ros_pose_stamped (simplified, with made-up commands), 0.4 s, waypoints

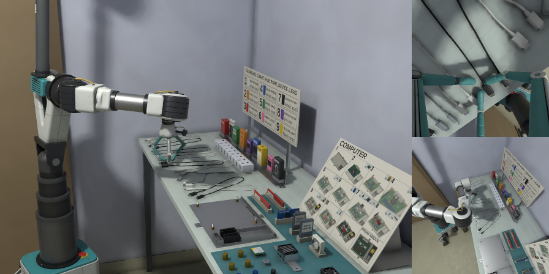R 482 -175 -13, 0 0 -100, -100 1 0, 22, tips 0 -17 167, 15 9 167, -15 9 168. Base. Camera -619 -1906 796, 57 76 -31, 80 -60 1
pose: {position: {x: 0.4825, y: -0.1750, z: -0.0127}, orientation: {x: 0.702, y: -0.712, z: 0.000, w: 0.002}}
gripper: {position: 0.0222}
thumb: {thumb_x: 0.0000, thumb_y: -0.0174, thumb_z: 0.1671}
index: {index_x: 0.0150, index_y: 0.0085, index_z: 0.1672}
middle: {middle_x: -0.0154, middle_y: 0.0092, middle_z: 0.1677}
base: {forward: 0.0000, left: 0.0000, turn_left: 0.000}

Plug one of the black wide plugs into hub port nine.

pose: {position: {x: 0.4830, y: -0.1752, z: -0.0215}, orientation: {x: 0.699, y: -0.715, z: -0.001, w: 0.001}}
gripper: {position: 0.0226}
thumb: {thumb_x: 0.0000, thumb_y: -0.0181, thumb_z: 0.1671}
index: {index_x: 0.0161, index_y: 0.0092, index_z: 0.1670}
middle: {middle_x: -0.0155, middle_y: 0.0087, middle_z: 0.1671}
base: {forward: -0.0001, left: 0.0000, turn_left: 0.000}
